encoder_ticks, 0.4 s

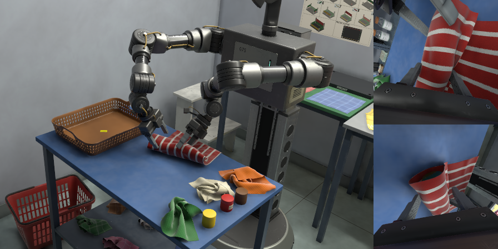R joints 95 21 -116 81 -69 36 46, 495 -174 60, -43 19 -88, -89 -27 37, 78. L joints 95 -24 -123 107 -77 -43 147, 452 -85 40, 66 -16 -74, -75 -22 -62, 69. Torso joints 705. Base. Camera 1591 918 947, -67 -58 -47, -68 73 7
3128,2287,727,2970,1259,2458,2576,78,3124,1777,647,3265,1169,1555,3717,69,705,0,0,2048

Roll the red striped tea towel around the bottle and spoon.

3100,2288,732,2985,1273,2428,2593,78,3122,1778,646,3263,1169,1556,3720,60,705,0,0,2048
